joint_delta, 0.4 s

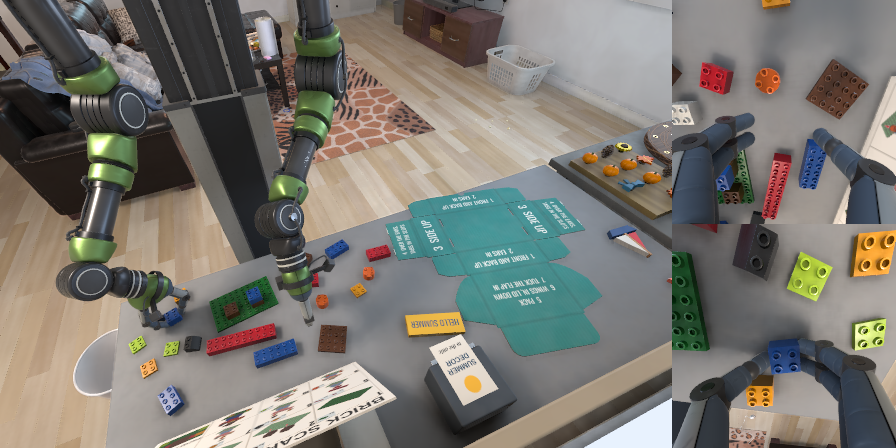R joints 25 -15 75 27 -90 39, 256 -247 21, 0 0 -100, 33 -95 0, 26, tips 0 -21 144, 12 22 146, -12 22 146. L joints -34 -13 82 -34 -42 -123, 368 75 68, -1 -1 -100, 100 5 -1, 63, tips 0 41 146, 12 -40 146, -12 -40 146. Torso joints 838. Base. Camera 757 78 735, -67 16 -73, 29 95 -6

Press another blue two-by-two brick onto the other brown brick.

R436437603466516407485t500517494i500485495m500485495 L590509480551564381501t500500500i500500500m500500500 B500500500
